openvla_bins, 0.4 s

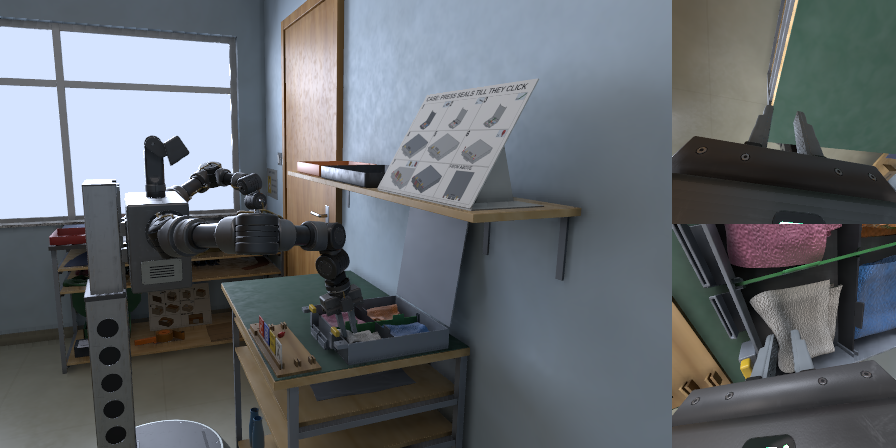R 36 303 1388, 22 94 26, 91 -29 30, 21. L -329 111 2082, 6 100 5, 39 2 -92, 30. Base. Camera 1381, 1 -99 -17

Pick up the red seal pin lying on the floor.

128 120 126 128 128 128 48 128 128 128 128 128 128 70 128 128 128
